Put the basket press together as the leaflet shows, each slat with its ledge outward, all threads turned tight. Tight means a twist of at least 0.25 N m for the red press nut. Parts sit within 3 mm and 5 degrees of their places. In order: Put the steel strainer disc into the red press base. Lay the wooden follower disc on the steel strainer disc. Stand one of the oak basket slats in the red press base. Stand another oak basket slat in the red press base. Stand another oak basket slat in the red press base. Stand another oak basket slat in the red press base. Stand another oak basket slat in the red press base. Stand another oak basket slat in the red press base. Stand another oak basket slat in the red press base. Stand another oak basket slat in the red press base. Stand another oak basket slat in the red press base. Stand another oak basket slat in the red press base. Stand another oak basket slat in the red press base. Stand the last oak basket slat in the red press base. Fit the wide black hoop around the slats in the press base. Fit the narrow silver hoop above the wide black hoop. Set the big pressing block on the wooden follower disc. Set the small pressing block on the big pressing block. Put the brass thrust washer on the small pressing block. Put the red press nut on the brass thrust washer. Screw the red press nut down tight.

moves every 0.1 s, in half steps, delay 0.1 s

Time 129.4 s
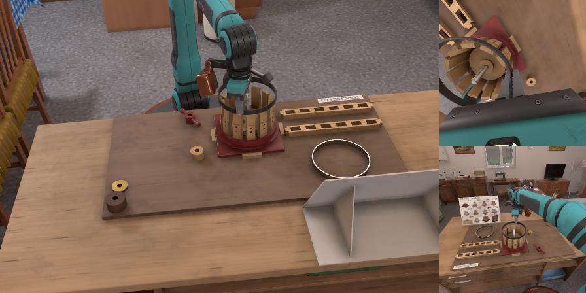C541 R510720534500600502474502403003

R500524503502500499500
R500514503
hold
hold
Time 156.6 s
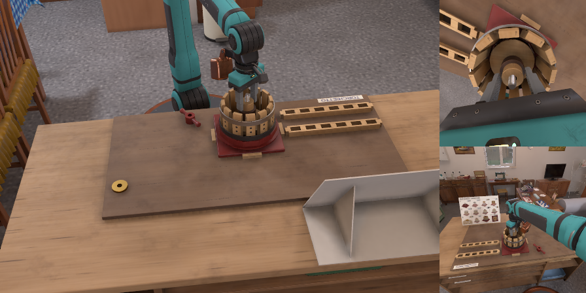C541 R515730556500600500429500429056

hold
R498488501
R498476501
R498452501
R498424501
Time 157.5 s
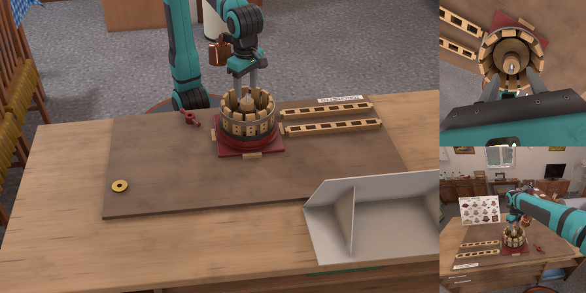C541 R514715555500600500430500429056

R413472449
R401508443500500500500
R396532440
R393546439
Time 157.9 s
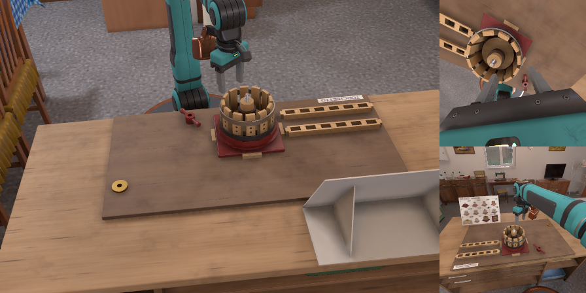C541 R503707549500600500429500430064

R392552438
R392554438
R392556438
R392556438
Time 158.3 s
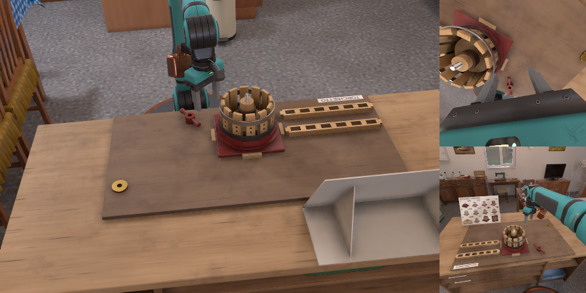C541 R483716537501600500429501429064

R392554438
R392554438
R392554438
R393554439
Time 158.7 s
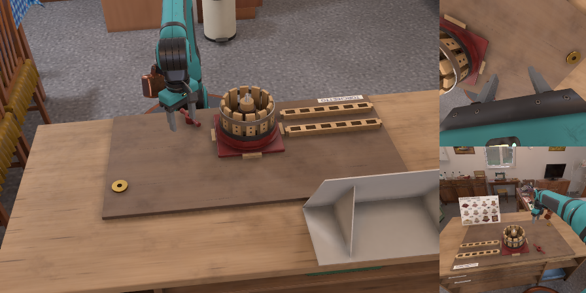C541 R465725526501600500429501429064

R395554438
R395556438
R393556437
R392556438
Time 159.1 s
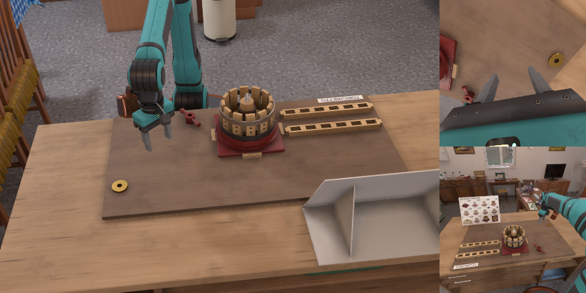C541 R449733517501600500429501429064

R396556440
R400558442
R413560449
R429558459
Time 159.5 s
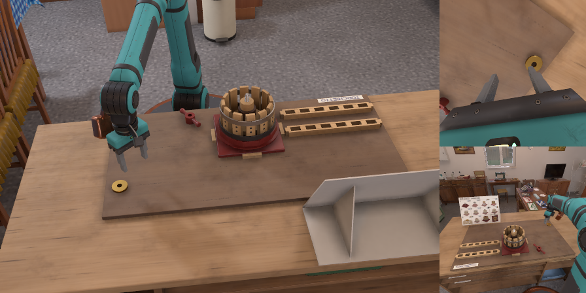C541 R429744505501600500429501429064

R449548471
R469536484
R485520491
hold
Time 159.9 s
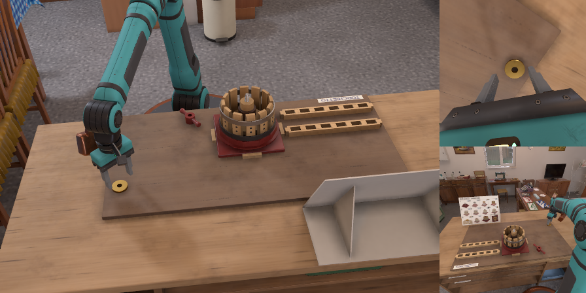C541 R419753499501600500429501429064

R500502500
hold
hold
hold
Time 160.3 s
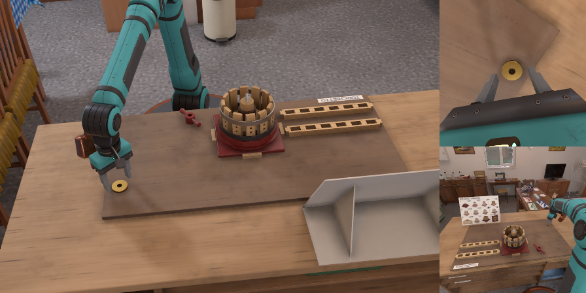C541 R418754499500600500429500429064

hold
hold
R504498502
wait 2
R501496502
hold
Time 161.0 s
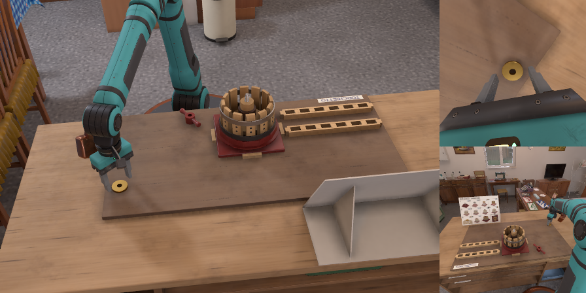C541 R419754499500600500429500429064

hold
R501508502
R501518504
R501522504
R501520502
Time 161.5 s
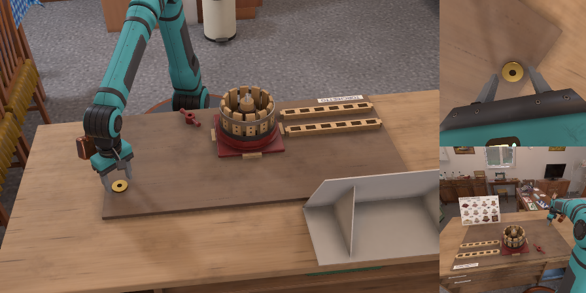C541 R419756499500600500429500429064

R501512502
R501508502
hold
hold
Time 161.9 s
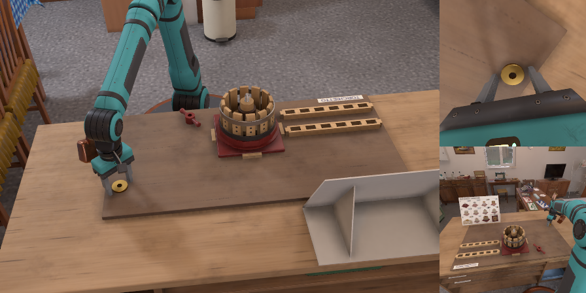C541 R419759499500600500429500429064

R501498502500500500473
hold
hold
R501496502
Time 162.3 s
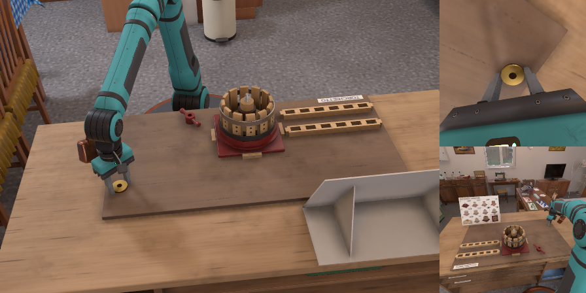C541 R419759499500600500429500429047

R501494502
R502482503
R507464505
R517436512
R531416519
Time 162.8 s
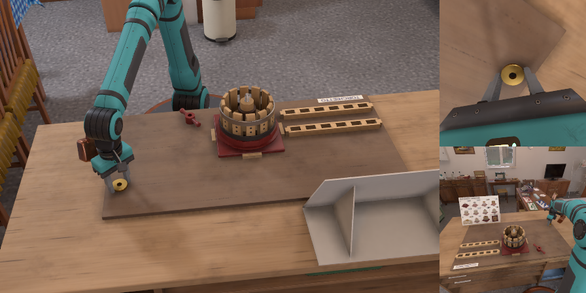C541 R419757499500600500429500429047

R552408533
R573410544
R593426556
R605440565
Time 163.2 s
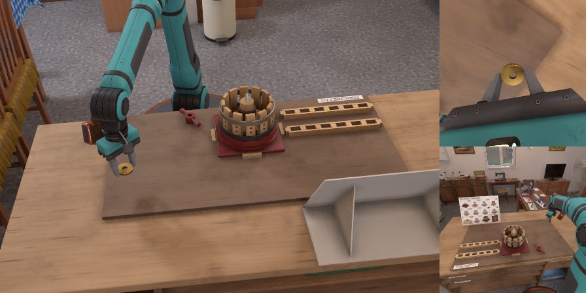C541 R426743504500600500429500430047

R613452568
R616456572
R616460572
R616460572
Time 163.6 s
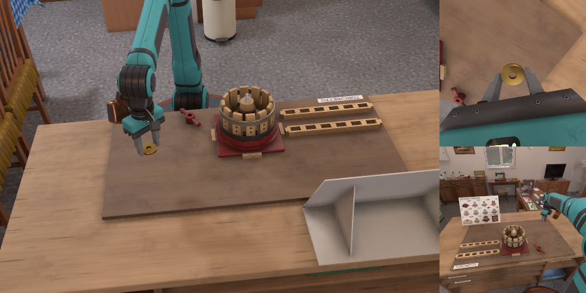C541 R445734514500600500429500430047

R617462573
R619462572
R619462572
R616462572
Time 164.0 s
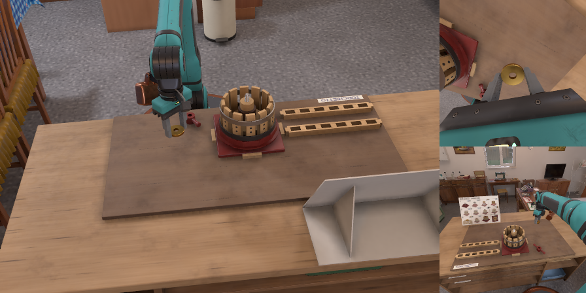C541 R465728526499600500429499430047

R616460572
R616460572
R616460572
R616462572
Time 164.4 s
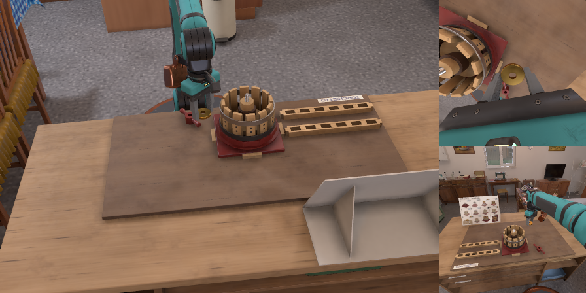C541 R484722538499600500429499430047

R614466570
R610470568
R599482560
R580494549
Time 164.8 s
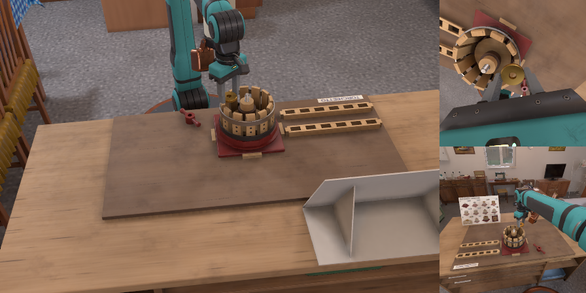C541 R504716549499600500429499430047

R555506533
R532510521
hold
hold
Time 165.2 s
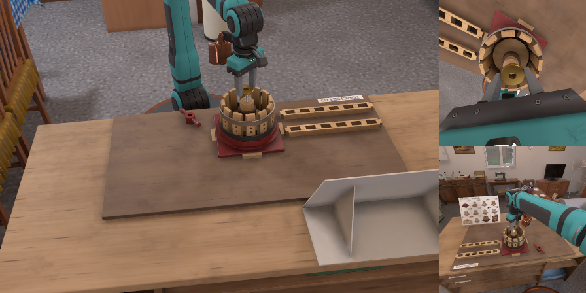C541 R515716555500600500429500430047

hold
R500498503
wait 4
R497498502
hold
hold
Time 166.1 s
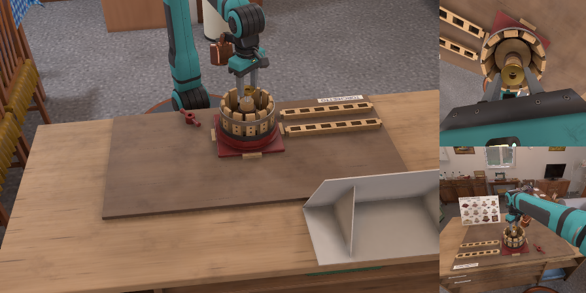C541 R516717556500600500429500429047

hold
R498506501
R498518501
R498528501
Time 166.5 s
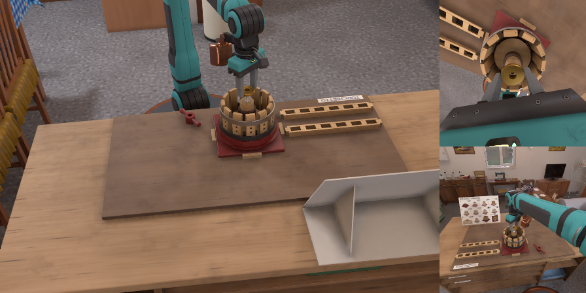C541 R515718556500600500429500429047

R498532501
R498532501
R498528501
R498518501
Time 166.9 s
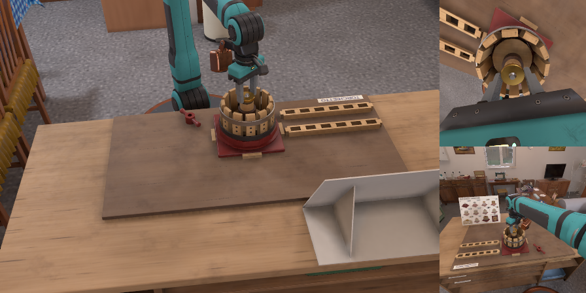C541 R515723556500600500429500429047

hold
R500500503
hold
hold
R498500501500500500515
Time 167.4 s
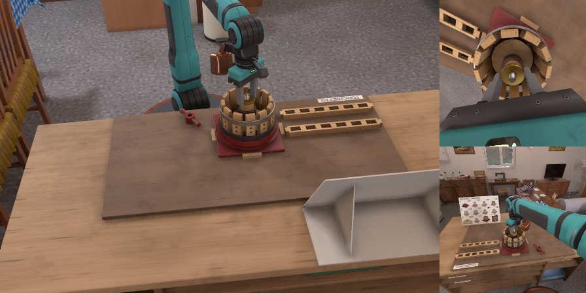C541 R515725556500600500429500429047

hold
hold
R500498503
R500490503
R500474503
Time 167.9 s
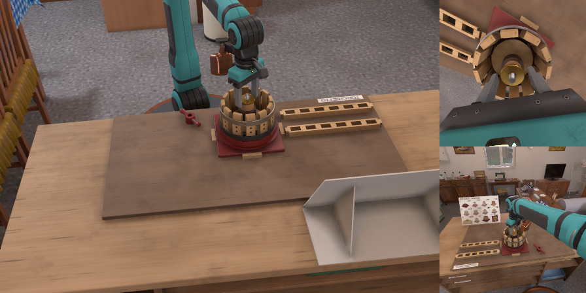C541 R515725556500600500429500429062

R491454505
R477434510500502500500
R455434518500504500488
R430452528500506500500
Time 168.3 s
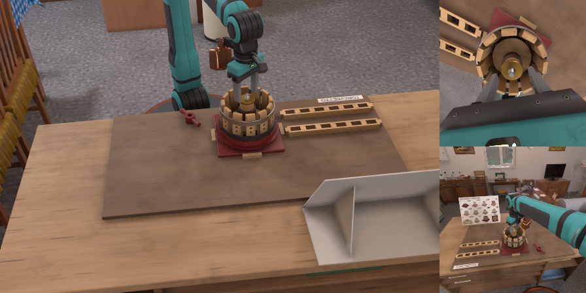C541 R514719556500600500429500430062

R409486537500508500500
R397522541498508501500
R391550543498508501500
R390566544498508501500
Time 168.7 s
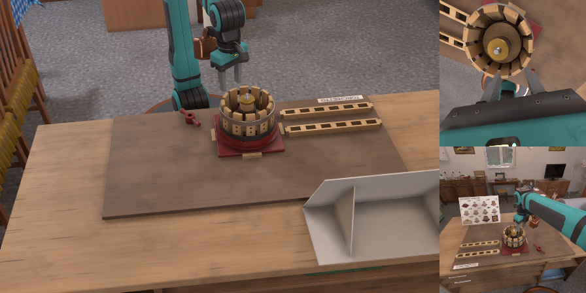C541 R501715561500600500426500432050

R391572543500510500500
R393578542500510500500
R400584538501508502500
R411590535500508503500
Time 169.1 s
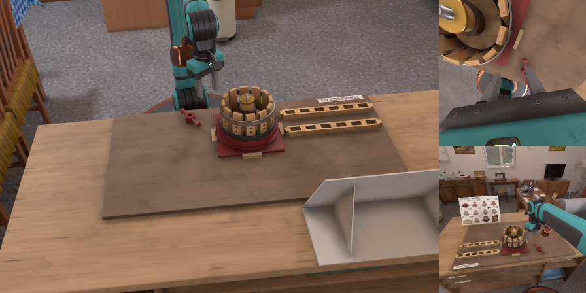C541 R482727569501600500423501436050

R428590529
R449586523500504503500
R468572515
R483550508
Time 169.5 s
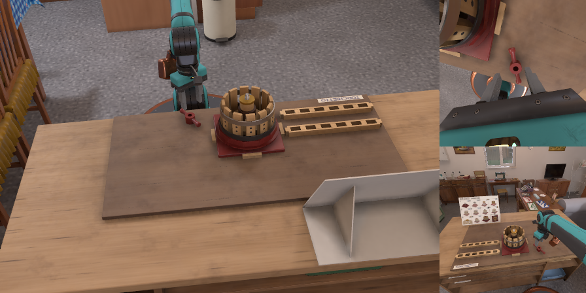C541 R470740573501600500421501439050

R492530503
hold
hold
hold
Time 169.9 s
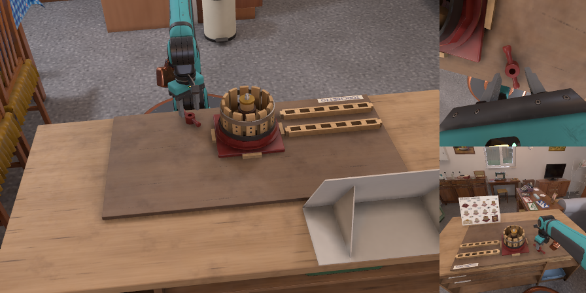C541 R467749575500600500420500439050

hold
R500518503
R501536502
R501544502
R500538503
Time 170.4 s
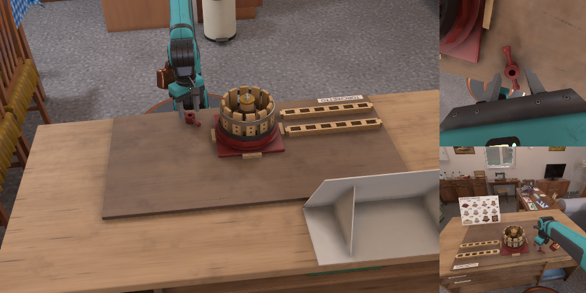C541 R467752574500600500420500439050

R500524503
R500512503500502500473
hold
hold
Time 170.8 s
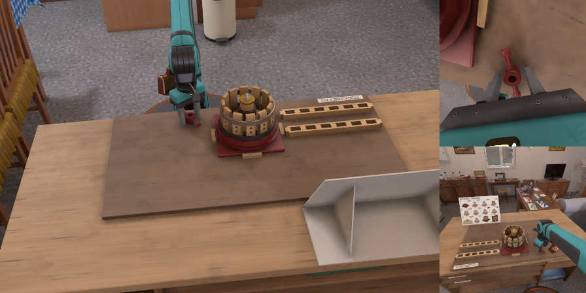C541 R467757575500600500420500439050

hold
R501498502
R501486502
R501468502
R500436503
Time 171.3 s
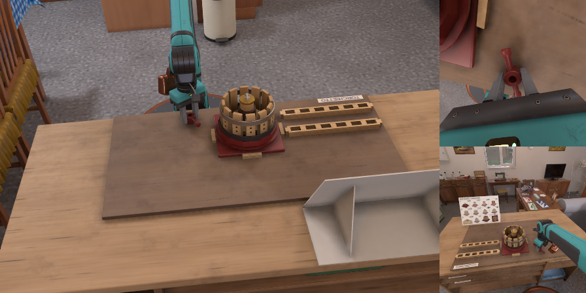C541 R468757575500600500420500440034

R500408503500498500500
R503384500500494500500
R506372498500488500500
R516376495500476500500
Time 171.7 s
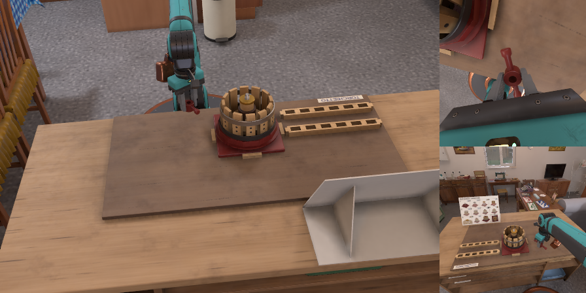C541 R468742575500600500421500439034

R527386492500460500500
R538410487500442500500
R546434484499428498500
R552458482499420498500
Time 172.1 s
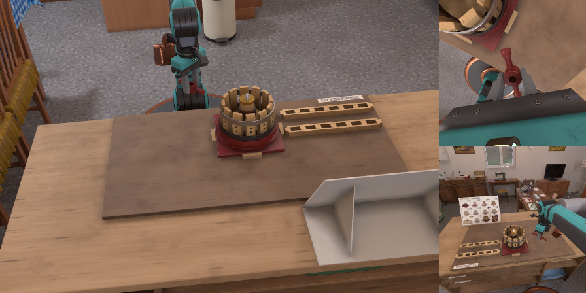C541 R472724573499600500439500421034

R553472483499416498500
R555480482500414500500
R555482482500414500500
R553484480500416500500
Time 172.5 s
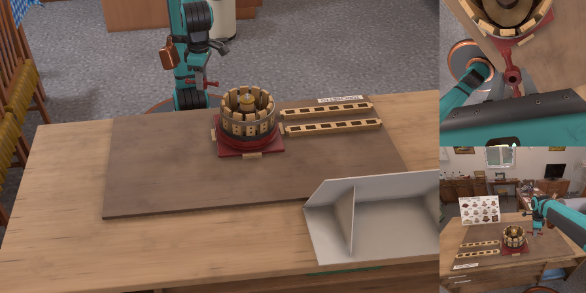C541 R481719569500600500484500401034

R553482480499416498500
R555482482499416498500
R555484482500416500500
R555484482500416500500
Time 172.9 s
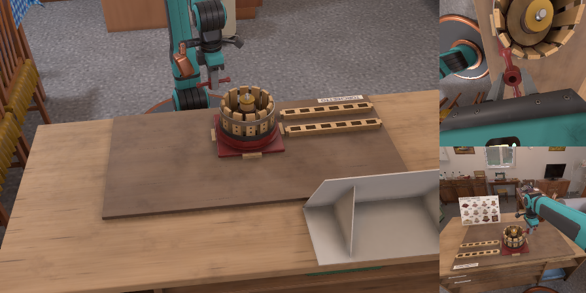C541 R491717565500600500534500406034

R555484482500414500500
R553484480500414497500
R553482480500416497500
R553484480500416500500
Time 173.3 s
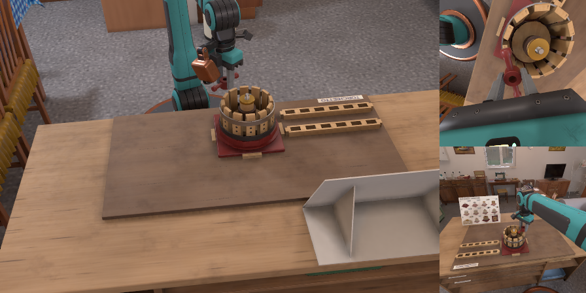C541 R500714562500600500575500434034

R555484482500416500500
R553488483500418500500
R550492483499422498500
R542502485499432498500
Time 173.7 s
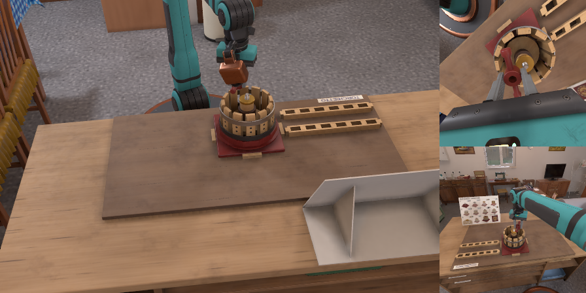C541 R509712558499600500598501478034

R534510488499444498500
R522514493502462499500
R513512497502476499500
R506508501
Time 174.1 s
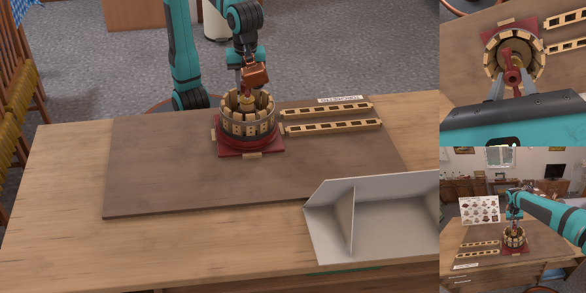C541 R514714556500600500600500508034

hold
hold
hold
R498502501
R500508500
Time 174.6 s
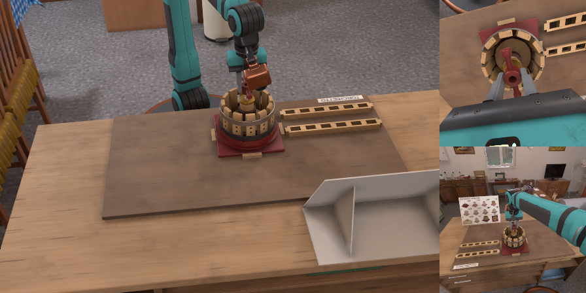C541 R515716556500600500599500512034

R500514500
R498514501
R498510501
R498504501498504501500
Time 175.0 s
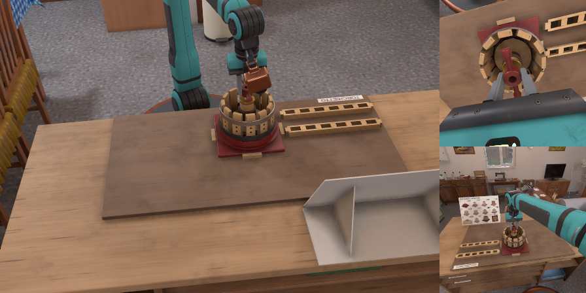C541 R515718556500600500599500512034

R498498501500520500500
R498498501500542500500
R498498501500572500500
R498498501500598500500
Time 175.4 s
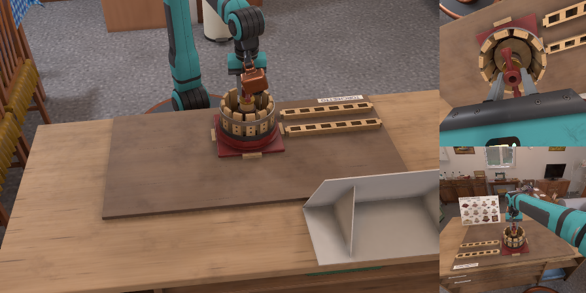C541 R515719556500600500600500497034

R497498502500612500500
R497498502500618500500
R498498504500620500500
R498498504500620500500
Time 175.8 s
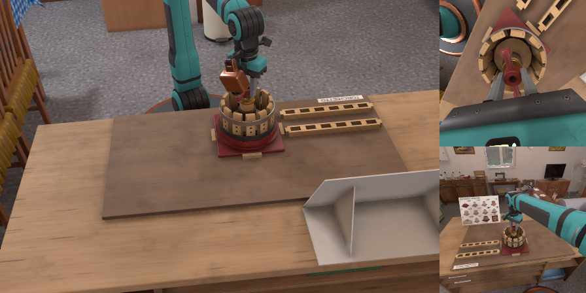C541 R515719556500600500583500445034

R500498503500620500500
R500498503500620500500
R500498503500620500500
R500498503500620500500
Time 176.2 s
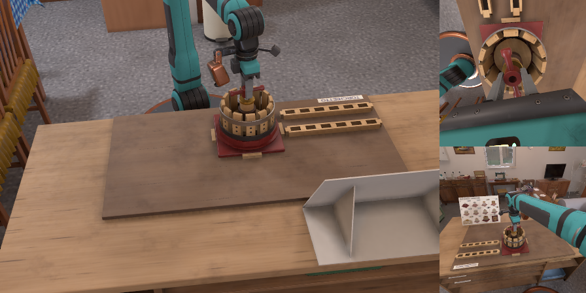C541 R515719556500600500518500402034

R500498503500622500500
R500498503500618500500
R500498503500602500500
R498498501500578500500
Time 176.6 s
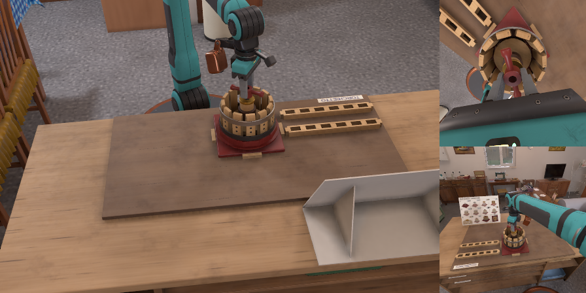C541 R515719556500600500450500413034

R498498501500548500500
hold
hold
hold
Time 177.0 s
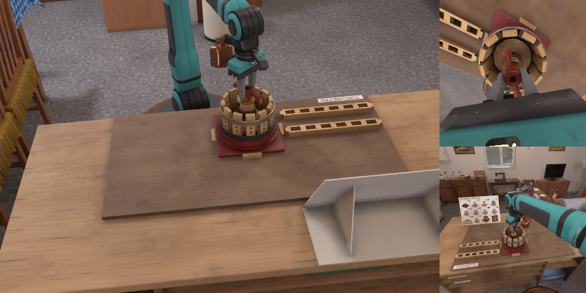C541 R515719556500600500428500431034

hold
R498498501500500500540
R498498501500500500540
R500498503500500500540
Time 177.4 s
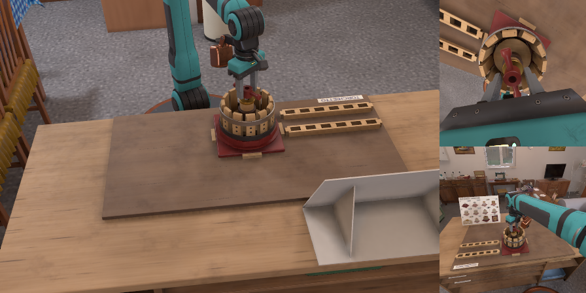C541 R515719556500600500428500431059

R500498503500500500540
hold
hold
R498498504
R492498519500496500500
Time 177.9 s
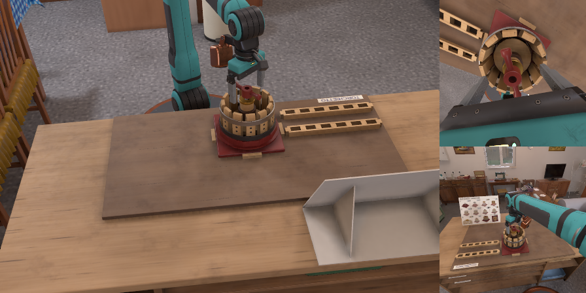C541 R515719556500600500428500431110

R487498536500494500500
R488498558500488500500
R495498573500486500500
R506498582500482500500
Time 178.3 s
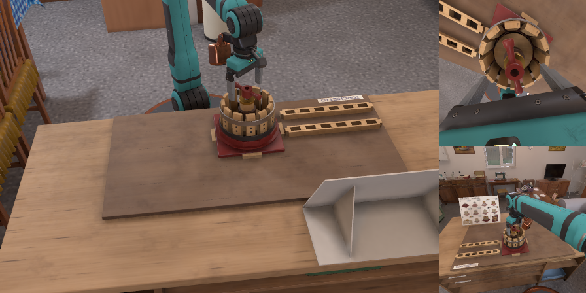C541 R514719561500600500430500428110

R518498583500480500500
R533498573500478500500
R546500561500478500500
R558500541500478500500
